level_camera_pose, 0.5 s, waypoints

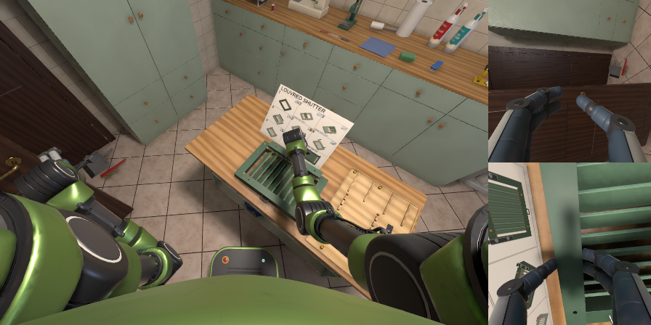R 254 860 529, 0 100 -2, -64 -1 -77, 33, tips 0 -26 145, 12 25 147, -12 25 146. L -582 509 302, -71 26 66, 16 96 -21, 20, tips 0 19 146, 12 -18 147, -12 -18 147. Base. Camera 931, 0 87 49, 100 0 0
R564715382500600498436499423033t500500500i500500500m500500500 L354627325429526566516596479020t500500500i500500500m500500500 B500500500

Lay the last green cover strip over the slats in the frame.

R564718382500600498436499423018t500511497i500491498m500491498 L354627326429526566516596479020
